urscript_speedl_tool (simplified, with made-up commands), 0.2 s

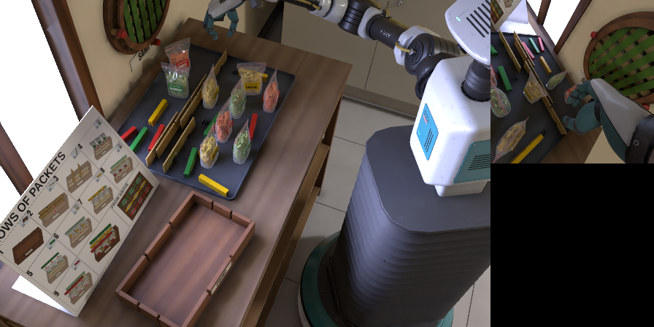R -64 1048 1221, 0 100 0, -99 0 -12, 28, tips 15 25 124, 24 68 125, 6 68 125, -10 40 66, -22 39 60. Base. Camera 2044, 0 82 58, 100 0 0

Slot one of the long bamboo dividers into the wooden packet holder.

speedl(in_tool([-0.002, 0.002, 0.002, 0.00, 0.00, 0.00]), a=5)
rq_move(179)
set_thumb([0.000, 0.000, 0.000])
set_index([0.000, 0.000, 0.000])
set_middle([0.000, 0.000, 0.000])
set_ring([0.000, 0.000, 0.000])
set_little([0.000, 0.000, 0.000])
set_base([0.044, -0.026, 0.22])
